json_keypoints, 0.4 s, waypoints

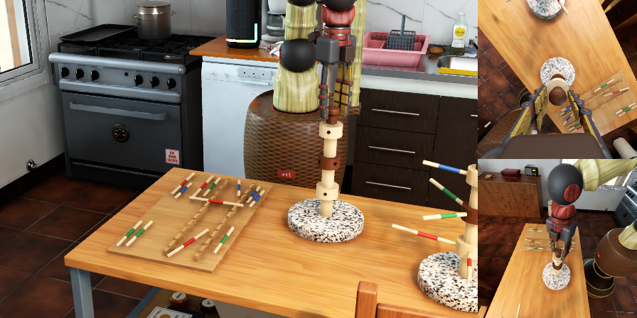R 612 174 329, 0 0 -100, 78 -63 0, 46. Base. Camera 2093 287 795, -90 -21 -38, -23 97 0
{"arm": {"points": [611.7, 173.1, 448.6, 585.9, 194.3, 328.6, 637.6, 152.7, 328.5]}, "base": [0.0, 0.0, 0.000]}

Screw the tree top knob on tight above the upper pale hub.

{"arm": {"points": [612.0, 172.6, 448.4, 579.9, 166.0, 328.3, 644.7, 180.2, 328.5]}, "base": [0.1, -0.2, 0.000]}
